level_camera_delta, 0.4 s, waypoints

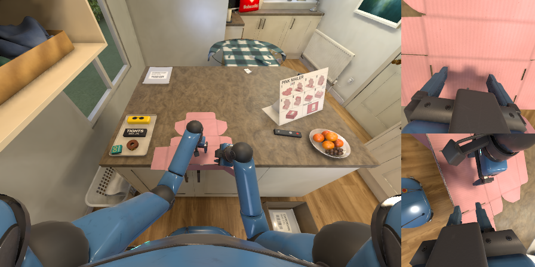R 86 630 353, -26 87 42, 12 -40 91, 35. L -22 725 453, 2 99 11, 99 -1 -12, 94. Base. Head 0 52. Camera 1662, 0 78 62, 100 0 0

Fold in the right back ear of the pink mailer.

R559495532473530523527 L514498487504554496496 B500500500
